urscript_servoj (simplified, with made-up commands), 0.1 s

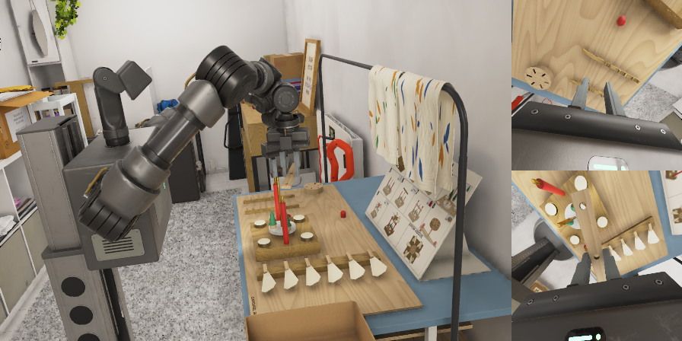R joints 133 -2 -113 85 -69 45 -75, 501 -9 1005, 0 0 -100, 95 -32 0, 23. L joints 127 40 -128 107 -70 22 77, 507 336 881, 0 0 -100, -97 -26 0, 28. Torso joints 572. Base. Camera 349 -1137 1407, 5 95 -32, 99 -8 -11
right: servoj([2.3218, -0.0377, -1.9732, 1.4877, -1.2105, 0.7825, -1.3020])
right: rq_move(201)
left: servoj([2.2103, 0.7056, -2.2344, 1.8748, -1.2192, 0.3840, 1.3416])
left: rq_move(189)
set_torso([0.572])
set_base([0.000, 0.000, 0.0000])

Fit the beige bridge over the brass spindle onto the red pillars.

right: servoj([2.3590, -0.1585, -1.9569, 1.4231, -1.1675, 0.8438, -1.4583])
right: rq_move(223)
left: servoj([2.2098, 0.7040, -2.2339, 1.8744, -1.2189, 0.3830, 1.3431])
set_base([0.000, 0.000, 0.0004])
